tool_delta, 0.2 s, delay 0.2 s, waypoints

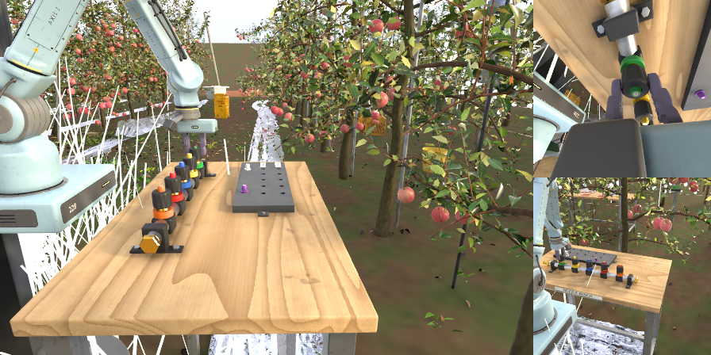R -217 212 931, 0 100 0, 100 0 -7, 32. Camera 1155, 0 30 95, 100 0 0

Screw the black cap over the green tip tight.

R512506500500500608490
